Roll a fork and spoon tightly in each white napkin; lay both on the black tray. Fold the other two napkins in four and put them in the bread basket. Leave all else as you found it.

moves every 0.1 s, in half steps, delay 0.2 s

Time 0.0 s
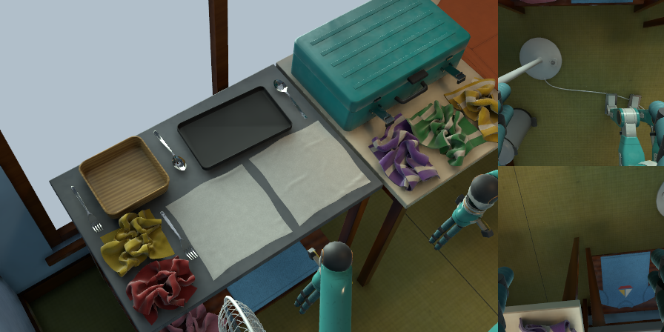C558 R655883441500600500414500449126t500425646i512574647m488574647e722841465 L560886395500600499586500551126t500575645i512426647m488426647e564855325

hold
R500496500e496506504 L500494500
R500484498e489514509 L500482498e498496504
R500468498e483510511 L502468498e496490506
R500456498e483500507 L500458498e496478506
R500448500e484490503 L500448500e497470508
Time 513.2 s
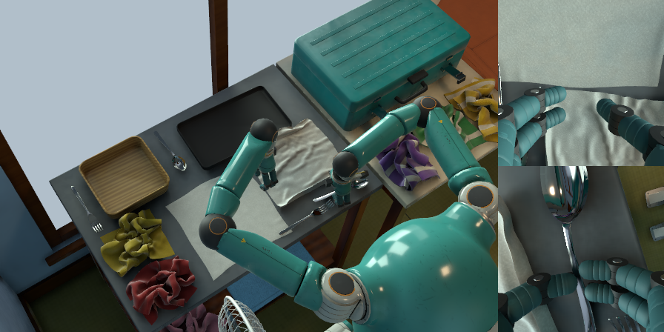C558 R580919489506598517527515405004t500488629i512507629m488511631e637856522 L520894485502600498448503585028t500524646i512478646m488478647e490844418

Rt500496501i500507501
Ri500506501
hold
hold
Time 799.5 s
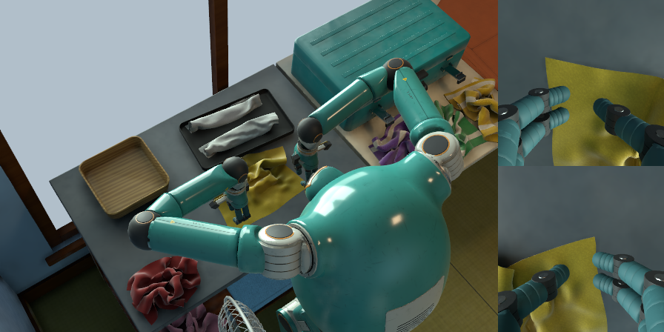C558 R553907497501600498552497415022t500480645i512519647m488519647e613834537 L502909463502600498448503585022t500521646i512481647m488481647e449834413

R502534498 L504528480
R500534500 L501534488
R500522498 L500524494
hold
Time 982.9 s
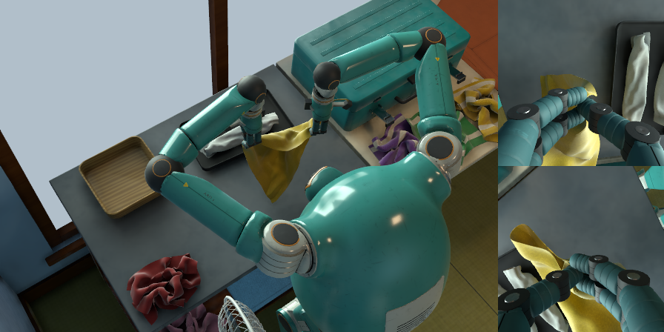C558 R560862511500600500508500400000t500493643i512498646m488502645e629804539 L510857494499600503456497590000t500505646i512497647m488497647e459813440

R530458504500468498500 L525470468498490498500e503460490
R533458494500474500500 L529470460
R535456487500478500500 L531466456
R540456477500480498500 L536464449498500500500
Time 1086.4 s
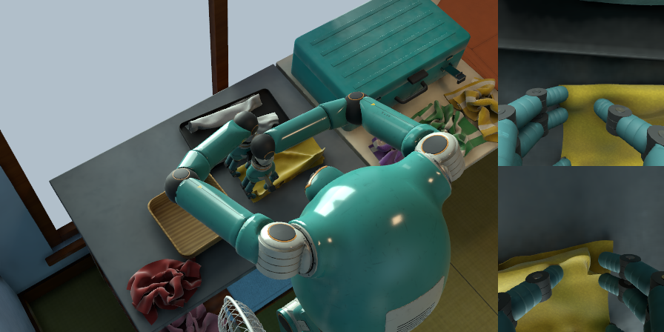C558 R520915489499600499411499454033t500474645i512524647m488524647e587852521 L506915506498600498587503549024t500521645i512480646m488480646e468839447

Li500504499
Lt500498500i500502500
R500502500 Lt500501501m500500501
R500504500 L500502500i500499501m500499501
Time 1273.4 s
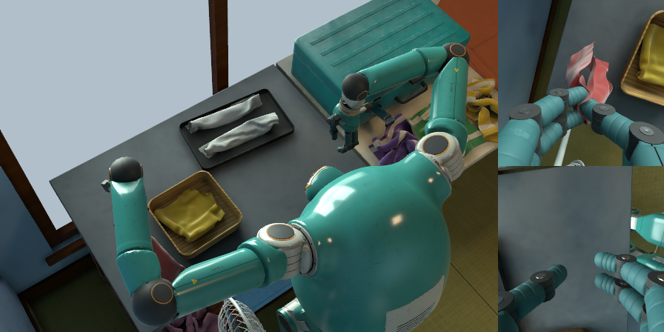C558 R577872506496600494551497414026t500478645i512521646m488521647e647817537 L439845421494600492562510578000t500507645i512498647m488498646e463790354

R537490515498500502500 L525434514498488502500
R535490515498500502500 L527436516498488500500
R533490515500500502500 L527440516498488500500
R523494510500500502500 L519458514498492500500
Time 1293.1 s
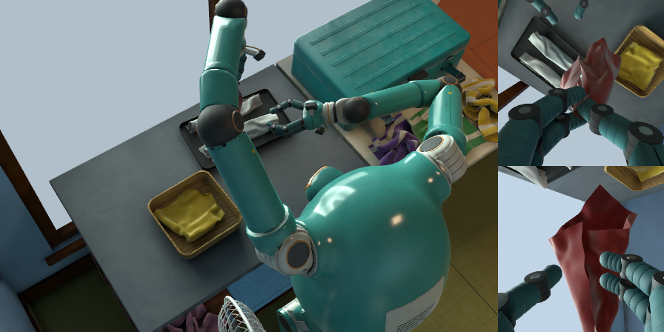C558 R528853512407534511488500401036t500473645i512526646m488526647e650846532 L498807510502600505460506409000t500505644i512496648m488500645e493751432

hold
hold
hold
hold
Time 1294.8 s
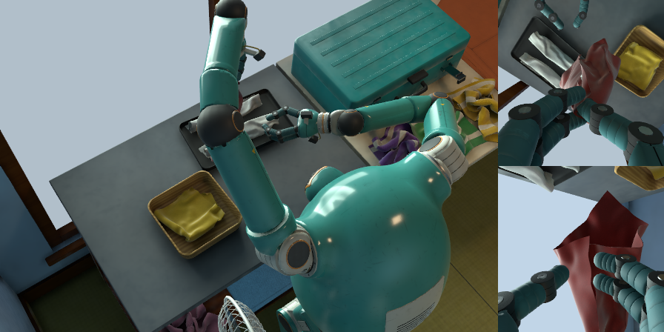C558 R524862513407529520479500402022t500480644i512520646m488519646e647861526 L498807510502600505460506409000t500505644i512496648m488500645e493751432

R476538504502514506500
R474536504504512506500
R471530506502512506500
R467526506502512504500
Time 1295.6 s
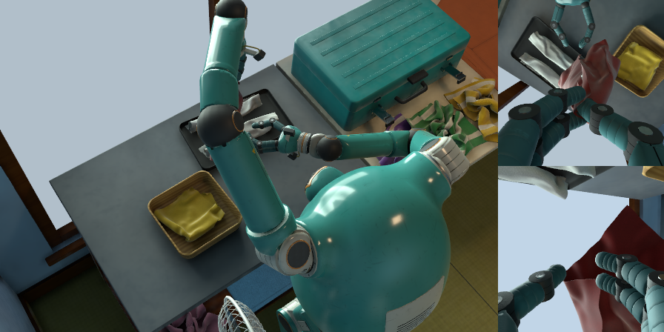C558 R514876515410521538462500408028t500477646i512522646m488522647e636882511 L498807510502600505460506409000t500505644i512496648m488500645e493751432

hold
hold
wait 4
R494500504
R485500509
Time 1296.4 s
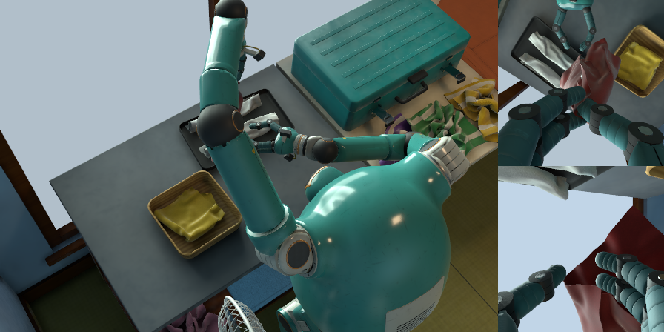C558 R512877515410520539460500408028t500477646i512522646m488522647e634884509 L498807510502600505460506409000t500505644i512496648m488500645e493751432

R479500510500500498500
R475500510
R473498510
R473496510
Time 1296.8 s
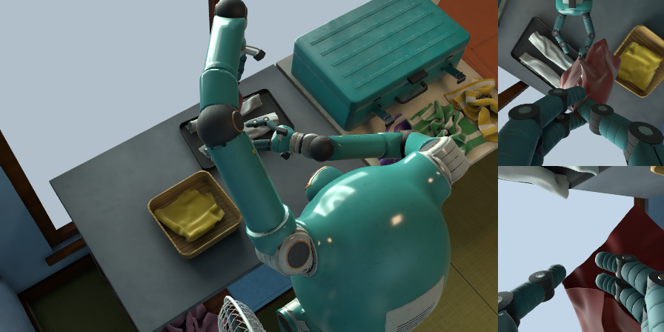C558 R509877517410521539460500408028t500477646i512522646m488522647e632883510 L498807510502600505460506409000t500505644i512496648m488500645e493751432

R479494508
R486494505
hold
hold
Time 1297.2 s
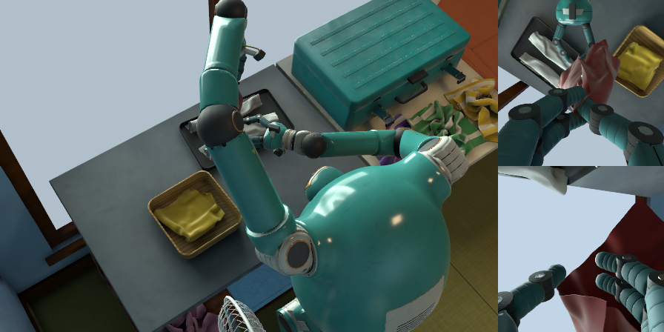C558 R504876519410521539460500408028t500477646i512522646m488522647e626882512 L498807510502600505460506409000t500505644i512496648m488500645e493751432

R500500500
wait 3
R500494500
R502488502
R502480502
R502478502
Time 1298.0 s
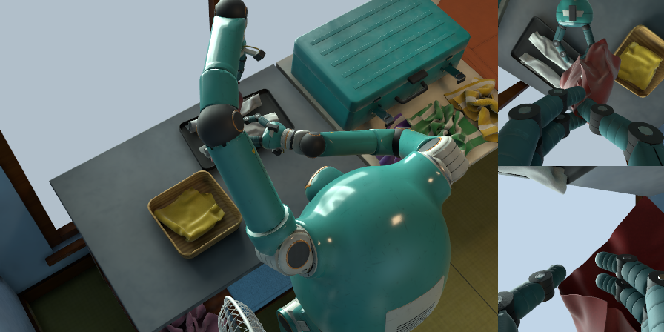C558 R503875519410521539460500408028t500477646i512522646m488522647e625882512 L498807510502600505460506409000t500505644i512496648m488500645e493751432

R502476500
R502476500
R502476500
R502478500
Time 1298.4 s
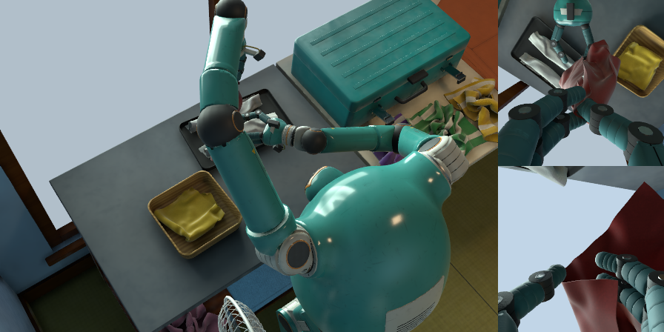C558 R504871519410521539460500408028t500477646i512522646m488522647e625880514 L498807510502600505460506409000t500505644i512496648m488500645e493751432

R500482500
R500486500
hold
hold
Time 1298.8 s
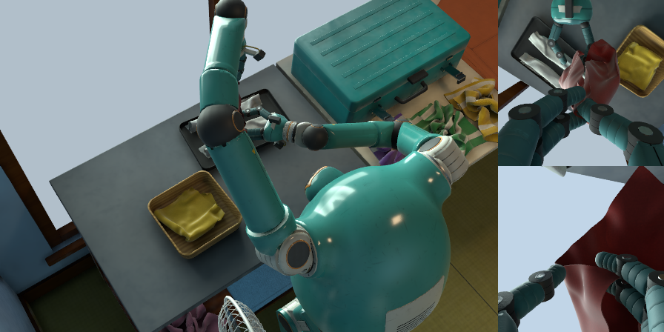C558 R504866519410521539460500408028t500477646i512522646m488522647e623877516 L498807510502600505460506409000t500505644i512496648m488500645e493751432

R500500500
hold
hold
hold
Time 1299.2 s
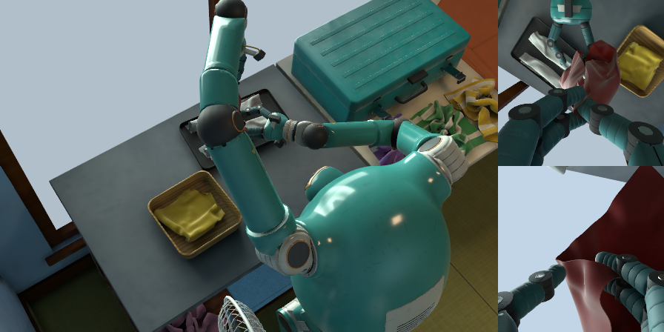C558 R504865519410521539460500408028t500477646i512522646m488522647e623877516 L498807510502600505460506409000t500505644i512496648m488500645e493751432

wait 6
R502498498
R502494496
R504492494
R504492494
R504494496
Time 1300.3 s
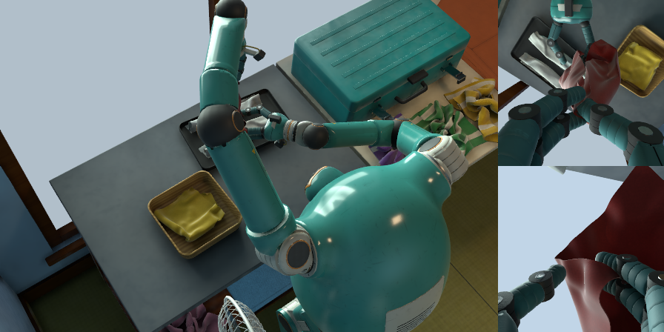C558 R504865519410521539460500408028t500477646i512522646m488522647e623877517 L498807510502600505460506409000t500505644i512496648m488500645e493751432

R502494496
hold
hold
hold
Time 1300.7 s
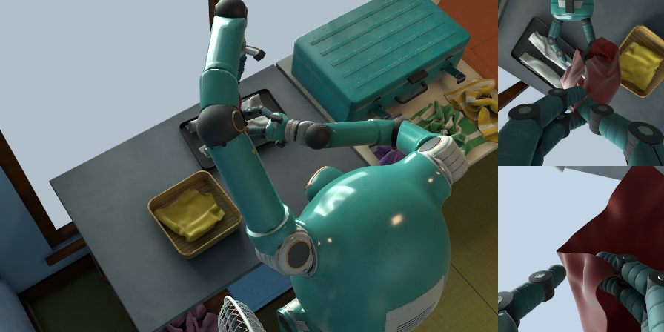C558 R505863518411521539460500408028t500477646i512522646m488522647e623877517 L498807510502600505460506409000t500505644i512496648m488500645e493751432

hold
hold
hold
hold
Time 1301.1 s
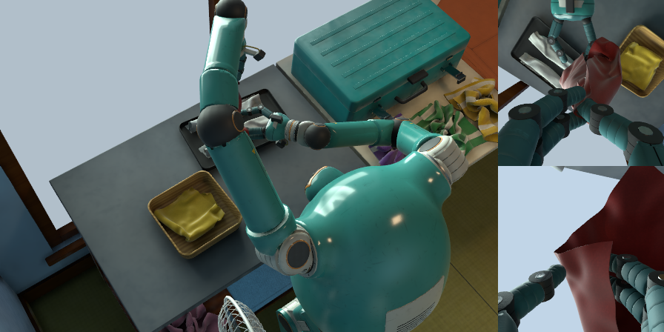C558 R505863518410521539460500408028t500477646i512522646m488522647e623877517 L498807510502600505460506409000t500505644i512496648m488500645e493751432

hold
hold
hold
hold
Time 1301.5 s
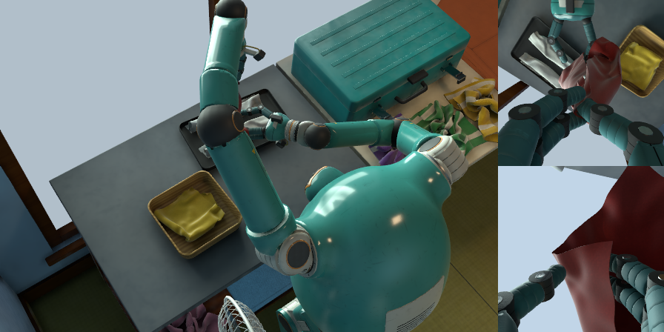C558 R505863518410521539460500408028t500477646i512522646m488522647e623877517 L498807510502600505460506409000t500505644i512496648m488500645e493751432

hold
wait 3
R500502500t500505500i500495500m500495500
R500504498
R500506498t500505500m500495500
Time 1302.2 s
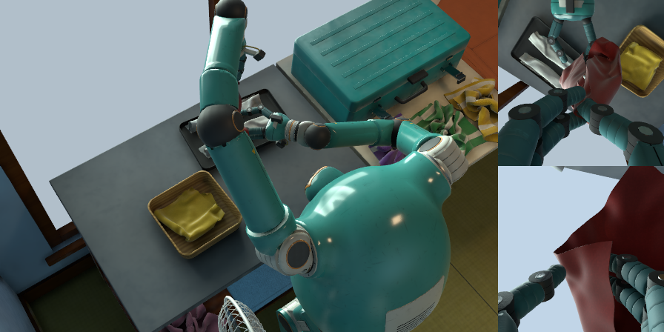C558 R505863518410521539460500408028t500477646i512522646m488522647e623877517 L498807510502600505460506409000t500505644i512496648m488500645e493751432

Rt500505500i500495500m500495500
R498504500t500505500i500495500m500495500
R498504500t500505500m500495500
R500504500t500505500i500495500m500495500
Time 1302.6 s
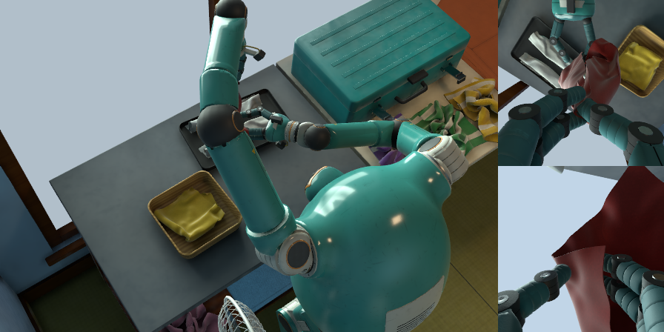C558 R505864518410521539460500408017t500482646i512517646m488517647e623877516 L498807510502600505460506409000t500505644i512496648m488500645e493751432

Rt500505500i500495500m500495500
Rt500505500i500495500m500495500
Rt500505500i500495500m500495500
Rt500505500i500495500m500495500
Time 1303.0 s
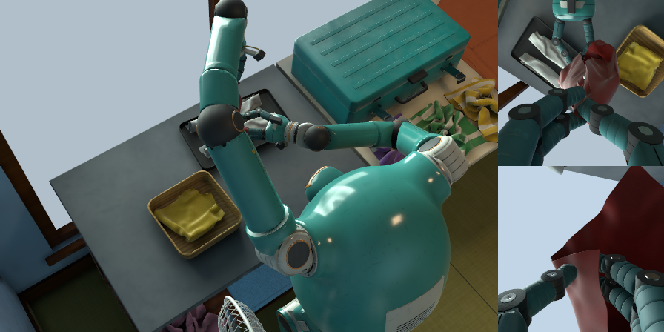C558 R505865518410521539460500408006t500488646i512511647m488511647e623878516 L498807510502600505460506409000t500505644i512496648m488500645e493751432

Rt500505500i500495500m500494500
Rt500505500i500495500m500494500
Rt500506499i500494499m500493499
Rt500507497i500495498m500494497
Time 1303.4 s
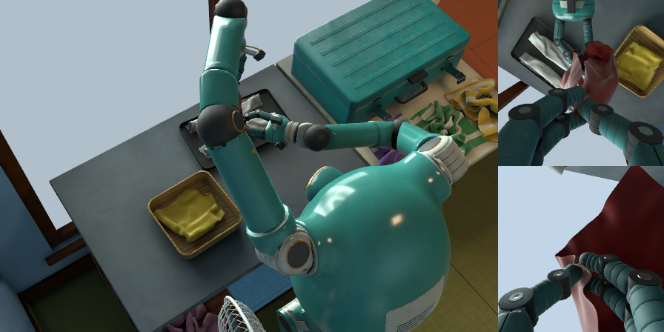C558 R505865518410521539460500408000t500493646i512507647m488507647e623878516 L498807510502600505460506409000t500505644i512496648m488500645e493751432

Rt500518491i500486494m500485493
Rt500527484i500479489m500478488
Rt500529482i500478488m500476487
hold
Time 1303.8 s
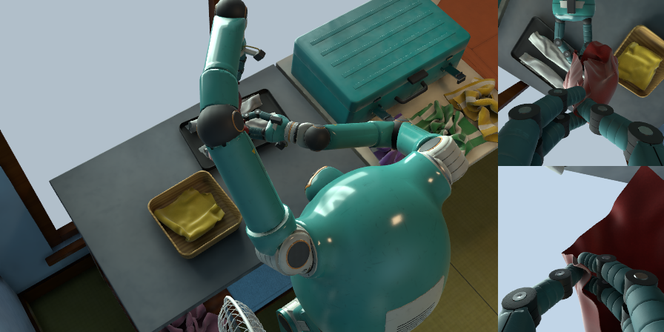C558 R505865518410521539460500408000t500494647i512505647m488505648e623878516 L498807510502600505460506409000t500505644i512496648m488500645e493751432

hold
Rt500525483
hold
hold
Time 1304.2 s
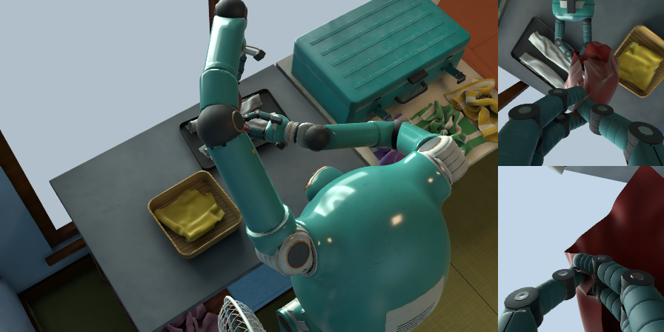C558 R505865518410521539460500408000t500497645i512501646m488505648e623878516 L498807510502600505460506409000t500505644i512496648m488500645e493751432

hold
hold
hold
hold
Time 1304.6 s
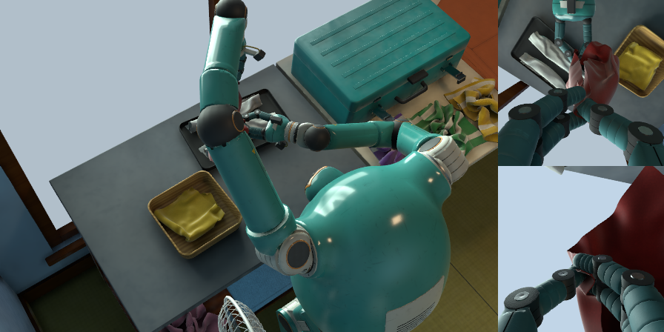C558 R505865518410521539460500408000t500497645i512501646m488504648e623878516 L498807510502600505460506409000t500505644i512496648m488500645e493751432

R508498503498498498500 L500498498500506500500
R516494505498494496500 L498498496500512500500
R524488506498492494500 L498496494498520500500
R530488506497490492500 L500496494498524500500
R532486506497490490500 L501496492500526500500
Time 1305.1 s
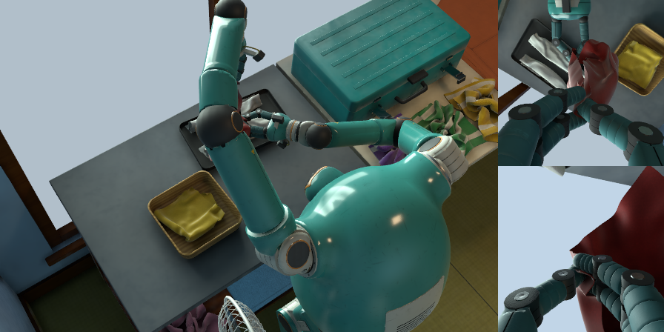C558 R506864518410523537462500408000t500497645i512501646m488504648e625876518 L498807510502600505456506411000t500505644i512496648m488500645e493752432

R532484506497490490500 L501496490500526500500
R532484506497488490500 L501498490500528500500
R532484506497488490500 L503498492500528500500
R532484506497488488500 L505498492500526500500
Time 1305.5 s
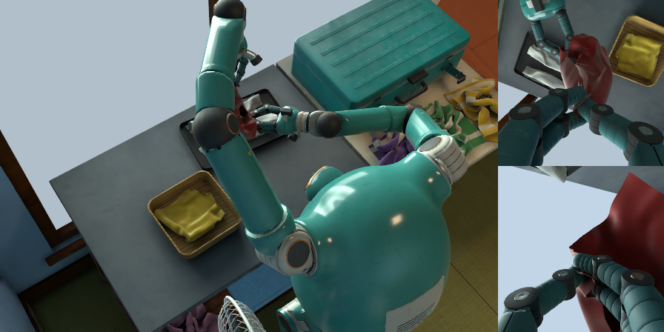C558 R513861519409529531468500405000t500498645i512501645m488504648e632867524 L498806508503600504439505421000t500505644i512496648m488500645e491752431

R534482507497488488500 L505498490500526500500
R534482505497488486500 L507500490500526500500
R532480504497486484500 L507500490500528500500
R532480504497486484500 L505500488500528500500
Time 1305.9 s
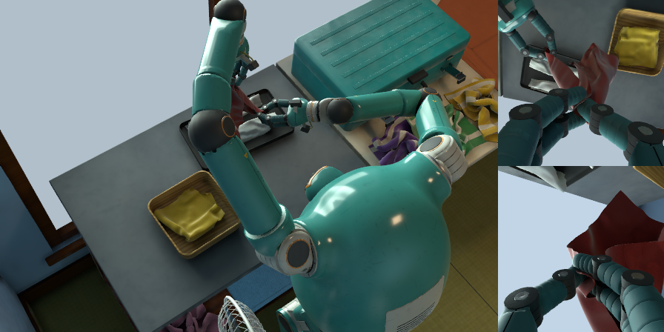C558 R520858520410538522476500403000t500498645i512500645m488504648e640856530 L499806506504600503425505434000t500505644i512497648m488499645e489753429

R532478504497486484500 L507500487500526500500
R534478503499486484500 L509500487500526500500
R534476503499486484500 L509500487500528500500
R534478503497486482500 L507500485500528498500
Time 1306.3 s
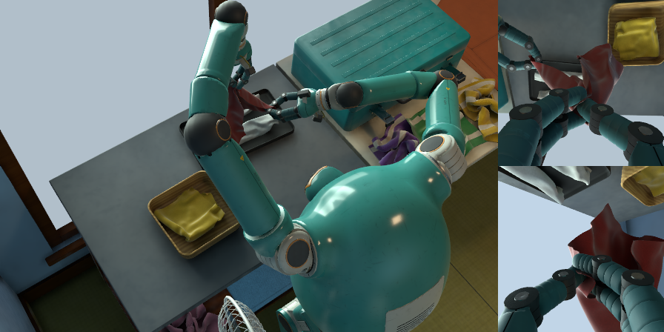C558 R527854521413548513486501401000t500498645i512500645m488504648e647840534 L501806504505600503413506451000t500505644i512497648m488499645e487753428

R532478500497486482500 L507500485500526498500
R530478498499486484500 L509500485500526500500
R530476500499486484500 L509500485500528500500
R530478498499486482500 L511502485500528498500e495498488
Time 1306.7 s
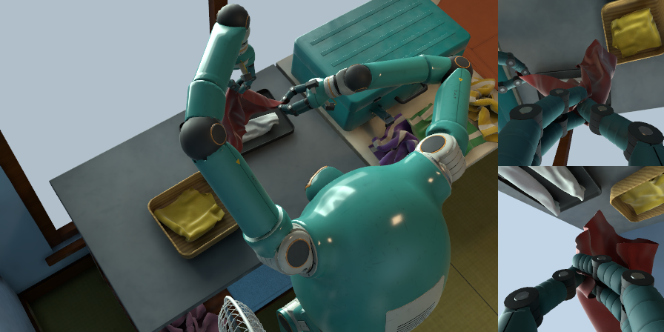C558 R534849521419559504496501400000t500498645i512500645m488505648e653827535 L502806500506600502405506469000t500505645i512497648m488498645e485754426

R530478496499486482500 L511504485500526498500
R530476498499486482500 L511504485500526500500
R530478496501486482500 L511508483500528500500
R531478494501486482500 L513508483500528500500
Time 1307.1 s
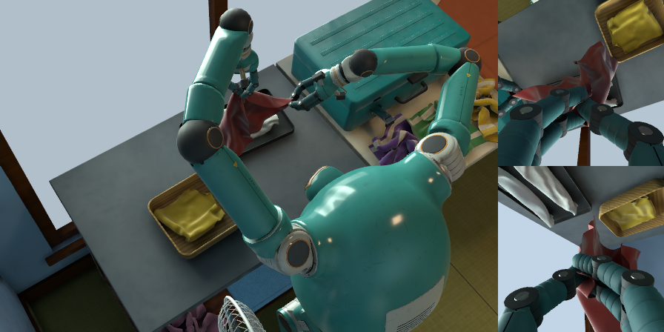C558 R541844521427568496506500400000t500498645i512500645m488505648e656818534 L505806497507600501401507489000t500505645i512498648m488498645e483753424

R529478494501486482500 L513508485500524498500
R516486497501492488500 L507506490500514498500
L502502496500506500500
hold
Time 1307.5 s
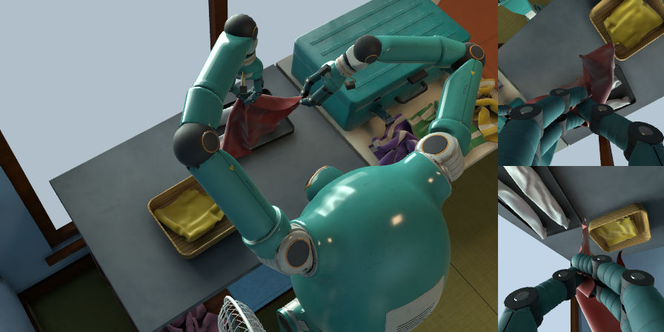C558 R548840519437577489516499401000t500498645i512500645m488505648e656813534 L507808493508600499401508509000t500505645i512498648m488498646e481754422

R500500500
hold
hold
hold
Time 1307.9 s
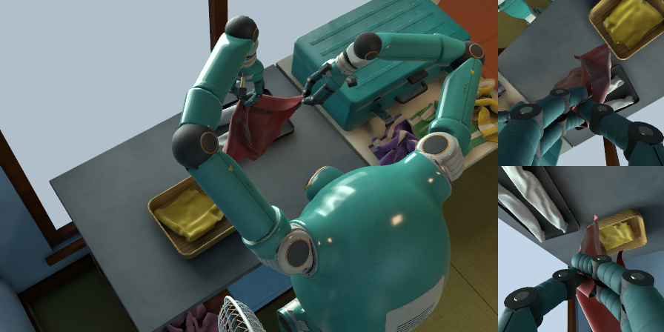C558 R549839519439579489517499401000t500498645i512500645m488505648e655813534 L508808493508600499401508511000t500505645i512498648m488497646e481754422

R512492497501494492500 L507506492500512500500
R525482494501488484500 L513510485500522500500
R529478490501486482500 L514512481500526498500
R529482488501486482500 L514512479500528498500
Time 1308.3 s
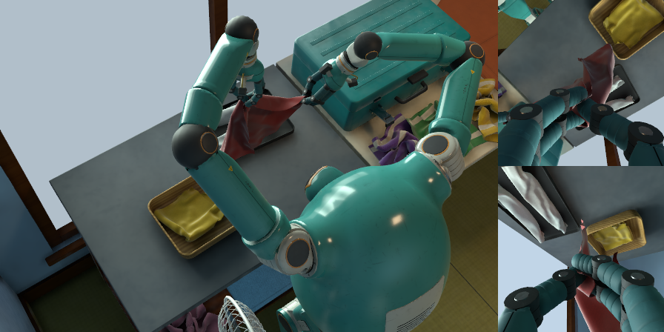C558 R549839519440579488517499402000t500498645i512500645m488505648e655812534 L508808493507600499401508512000t500505645i512498648m488497646e481754422

R529482490501486482500 L516514479498528500500
R529482488504486480500 L517516481498526500500
R529484486506486480500 L519518481500526498500
R527484486506486480500 L520518479500528498500
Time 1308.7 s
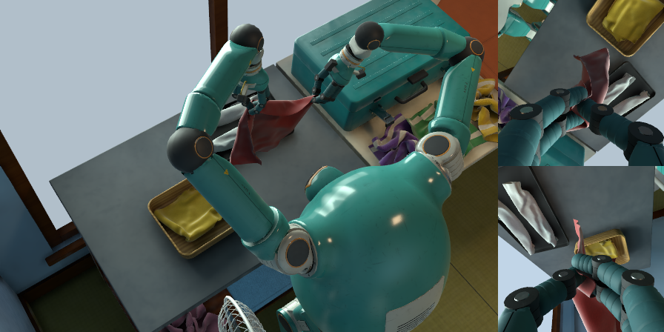C558 R556834517453587483528497404000t500498645i512500645m488505648e653808535 L511811488508600497406508534000t500505645i512498648m488497646e479756420

R527484484505486482500 L520520477498528498500
R527486484505488482500e486476499 L520522477498528500500
R527488482503488482500 L520524477500526500500
R528490480504488480500 L522524478500526498500
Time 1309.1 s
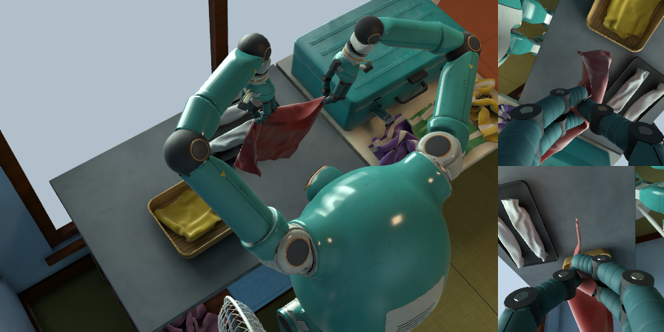C558 R563831514467593483537496407000t500498645i512500645m488505648e650804535 L516815484508600495415510552000t500505645i512498648m488497646e477757420

R528496480505488482500 L522528476500526498500
R526498478505490484500 L522528474500526500500
R526500476503490486500 L524528474500524500500e500498496
R526504474503492486500 L524530472498522500500
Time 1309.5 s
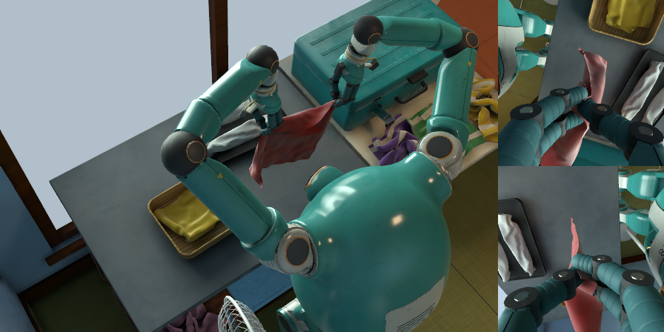C558 R569829510481597484544493411000t500498645i512500645m488505648e647800535 L520820478507600493427510567000t500505644i512498648m488497646e475758419

R528508472503492488500 L524534470498522500500
R526508472503494488500 L524534470500522500500
R522508478503494490500 L520530475500518500500
R513508483503496492500 L513522483500514500500
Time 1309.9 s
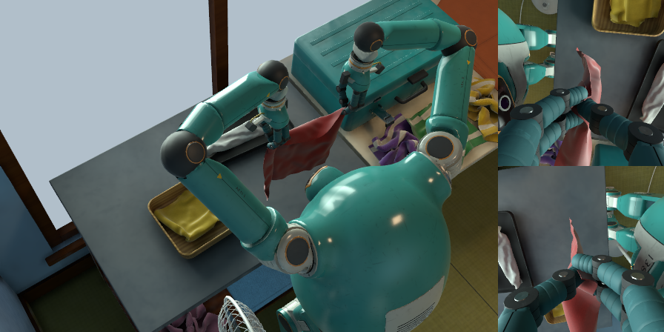C558 R575830504491599485549491413000t500498645i512500645m488505648e645799535 L525827472506599492439510579000t500505644i512498648m488497646e475758419

R507504490500498496500 L507512490
hold
hold
hold
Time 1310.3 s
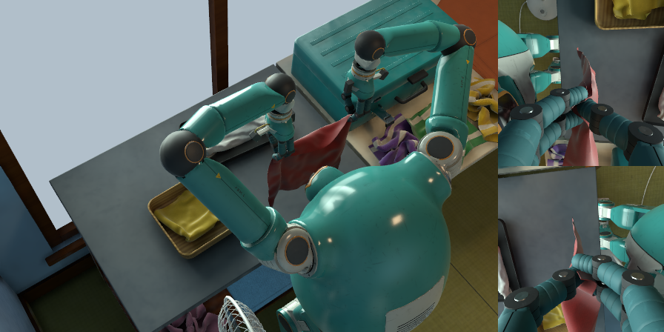C558 R578831500497599487551490415000t500498645i512500645m488505648e644798535 L528832468505599491448510585000t500505644i512498648m488497646e475759420

hold
hold
hold
hold
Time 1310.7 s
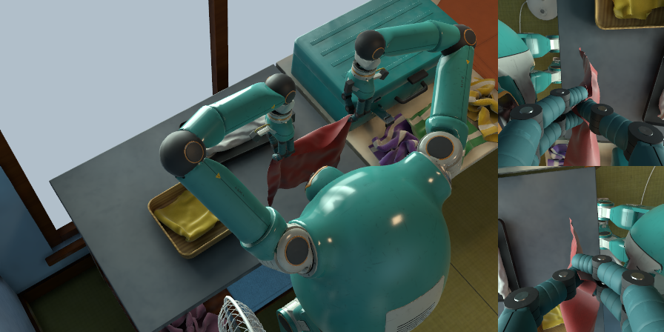C558 R579831500497599487551490415000t500498645i512500645m488505648e644798535 L528832468505599491448510585000t500505644i512498648m488497646e475759420

hold
hold
hold
hold
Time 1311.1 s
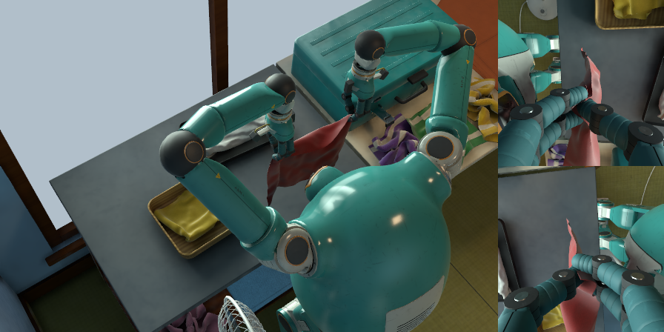C558 R579831500497599487551490415000t500498645i512500645m488505648e644798535 L528832468505599491448510585000t500505644i512498648m488497646e475759420

hold
hold
hold
hold
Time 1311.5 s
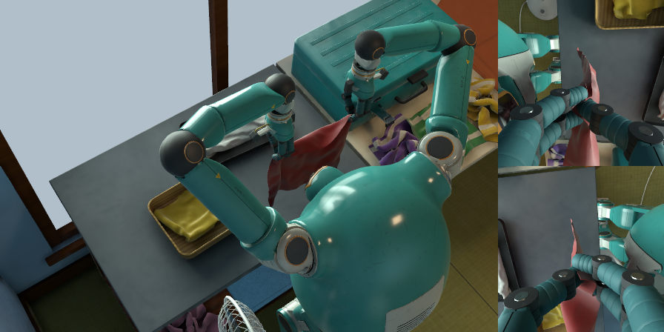C558 R579831500497599487551490415000t500498645i512500645m488505648e644798535 L528832468505599491448510585000t500505644i512498648m488497646e475759420

hold
hold
hold
hold
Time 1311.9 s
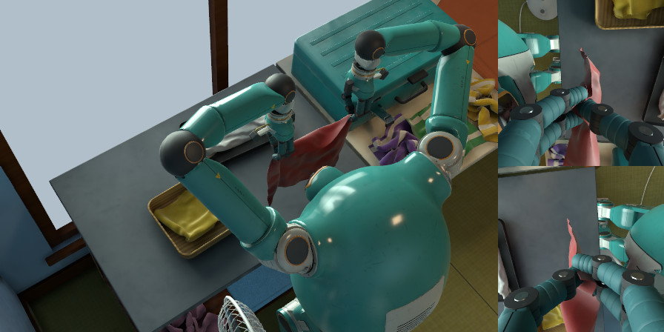C558 R579831500497599487551490415000t500498645i512500645m488505648e644798535 L528832468505599491448510585000t500505644i512498648m488497646e475759420

hold
hold
hold
hold
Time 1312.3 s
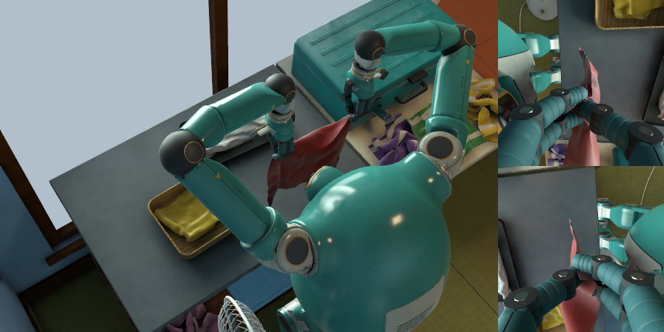C558 R579831500497599487551490415000t500498645i512500645m488505648e644798535 L528832468505599491448510585000t500505644i512498648m488497646e475759420

hold
hold
hold
hold
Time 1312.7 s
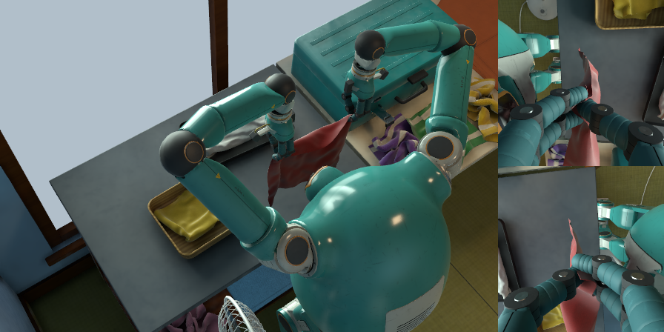C558 R579831500497599487551490415000t500498645i512500645m488505648e644798535 L528832468505599491448510585000t500505644i512498648m488497646e475759420

hold
hold
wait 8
R504508496500500498500 L504506494
R511516491498500498500 L507516488498502498500
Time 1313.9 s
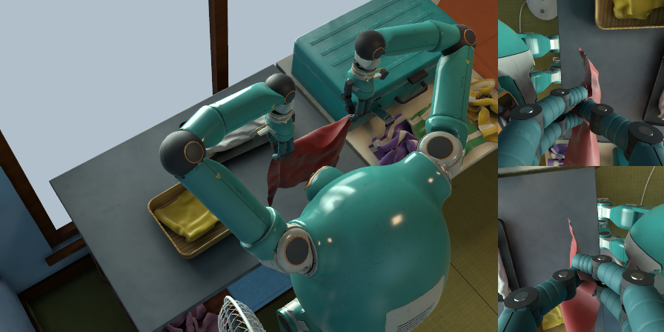C558 R579831500497599487551490415000t500498645i512500645m488505648e644798535 L528832468505599491448510585000t500505644i512498648m488497646e475759420

R515522485498498496500e512502499 L509524485
R515526485498498496500 L509528483496500498500
R515530485498500496500 L509532483496500498500
R513534487496500496500 L507534483496500498500
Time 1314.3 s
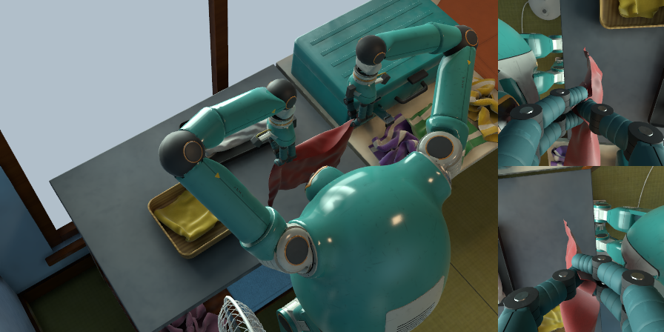C558 R581835498500599486552488415000t500498645i512500645m488505648e646798535 L530836466506599490448512585000t500505644i512498648m488497646e474760420

R513536489 L507536485498500498500
R511538489498500498500 L505538486498500498500
R506532494 L503534492
R502526502 L500526500
